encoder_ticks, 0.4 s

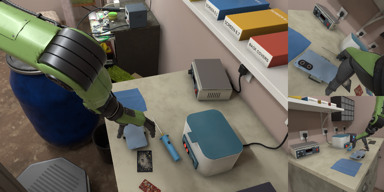R joints -66 89 114 -55 129, 255 -508 52, -7 -8 -99, 66 -75 2, 96, tips 15 -12 123, 21 106 124, 4 106 125, -13 107 122. Torso joints 880. Camera -139 -774 728, 61 35 -71, 50 -87 0
1301,3056,3340,1425,3513,96,15,-12,123,21,106,124,4,106,125,-13,107,122,880

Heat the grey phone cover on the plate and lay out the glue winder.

1361,2962,3288,1522,3408,96,15,-12,123,21,106,124,4,106,125,-13,107,122,881
